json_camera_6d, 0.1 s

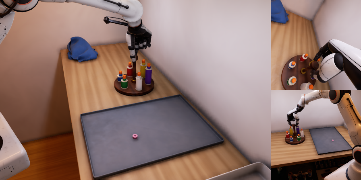R -5 -170 1088, -1 85 52, 25 -51 83, 22, tips 17 36 176, 25 96 178, 10 63 99, -14 59 88, -31 58 79. Base. Camera 603, 1 -85 -53
{"arm": {"position": [-0.005, -0.170, 1.088], "rotation": [-0.968, -0.138, 0.209, 0.250, -0.505, 0.826], "gripper": 0.022, "thumb": [0.017, 0.036, 0.176], "index": [0.025, 0.096, 0.178], "middle": [0.010, 0.063, 0.099], "ring": [-0.014, 0.059, 0.088], "little": [-0.031, 0.058, 0.079]}, "base": [0.000, 0.000, 0.000]}

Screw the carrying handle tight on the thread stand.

{"arm": {"position": [-0.005, -0.170, 1.088], "rotation": [-0.968, -0.138, 0.209, 0.250, -0.505, 0.826], "gripper": 0.010, "thumb": [-0.002, 0.046, 0.176], "index": [0.043, 0.087, 0.178], "middle": [0.010, 0.063, 0.098], "ring": [-0.014, 0.059, 0.088], "little": [-0.031, 0.058, 0.078]}, "base": [0.000, 0.000, 0.000]}
